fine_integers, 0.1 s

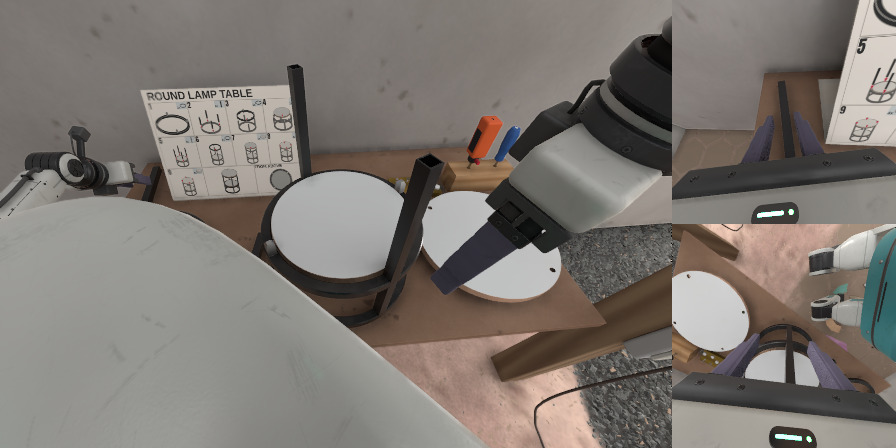R 347 27 920, 5 14 -99, -95 30 -1, 90. L 194 859 675, 42 57 -71, 81 -59 0, 37. Base. Head 40 50. Camera 129 49 1161, 49 41 -77, 64 -77 0
34669,2726,92030,-17854,24259,1300,8995,19434,85927,67453,-23391,-11896,-9644,3743,0,0,0,6964,8715

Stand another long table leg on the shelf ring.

34669,2729,92030,-17855,24258,1299,8995,19450,85888,67450,-23373,-11929,-9633,3743,-2,0,0,6957,8715
